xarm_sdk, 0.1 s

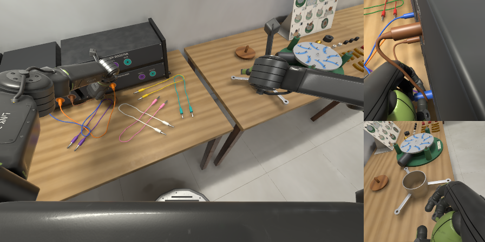R 522 -243 269, 71 24 -67, 17 -97 -17, 14, tips 17 27 106, 17 68 108, 6 44 74, -10 40 66, -22 39 59. L 625 402 55, 47 10 -88, 51 -84 18, 0, tips 14 -39 105, 18 -59 107, 7 -45 62, -10 -44 56, -22 -42 51. Base. Head 0 58. Camera 90 -1 640, 52 0 -85, 0 -100 0
right.set_servo_cartesian([522.1, -243.1, 269.2, -166.0, -46.5, -0.6])
right.set_gripper_position(125)
right.move_thumb(16.7, 26.5, 106.4)
right.move_index(17.1, 67.7, 107.8)
right.move_middle(6.0, 43.6, 74.5)
right.move_ring(-9.9, 40.1, 65.8)
right.move_little(-21.7, 39.3, 59.1)
left.set_servo_cartesian([624.8, 401.7, 54.7, 168.3, -26.5, 36.7])
left.set_gripper_position(0)
left.move_thumb(13.8, -39.0, 104.8)
left.move_index(18.5, -59.1, 107.3)
left.move_middle(6.5, -45.0, 62.5)
left.move_ring(-10.0, -43.8, 55.5)
left.move_little(-22.4, -42.1, 50.9)
base.move(0.0, 0.0, 0.0)
head.move(0.1, 58.3)

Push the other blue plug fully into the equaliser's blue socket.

right.set_servo_cartesian([522.4, -243.6, 269.0, -166.0, -46.4, -0.6])
right.set_gripper_position(127)
right.move_index(17.0, 67.5, 107.7)
right.move_middle(6.0, 43.6, 74.4)
right.move_ring(-9.9, 39.9, 65.6)
right.move_little(-21.5, 39.5, 58.3)
left.set_servo_cartesian([635.3, 405.9, 56.3, 168.1, -26.8, 36.6])
left.move_thumb(22.5, -66.8, 81.4)
left.move_index(25.5, -28.8, 83.4)
left.move_middle(6.5, -45.2, 62.1)
left.move_ring(-10.5, -44.3, 54.4)
left.move_little(-22.0, -42.1, 51.2)
